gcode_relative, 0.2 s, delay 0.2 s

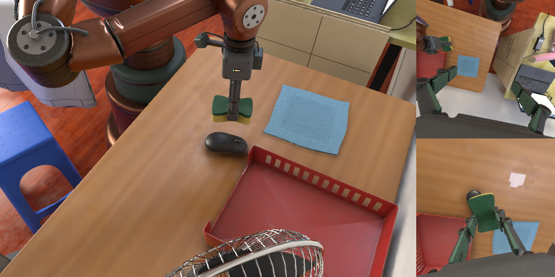R 501 -303 128, 0 -1 -100, -39 92 0, 45. L 510 -7 490, 0 0 -100, 0 100 0, 138. Camera 733 -854 775, -29 53 -80, 88 48 0

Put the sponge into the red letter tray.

T1 G91 G1 X34.7 Y-31.8 Z-0.6 A0.0 B0.0 C0.0 S42.6
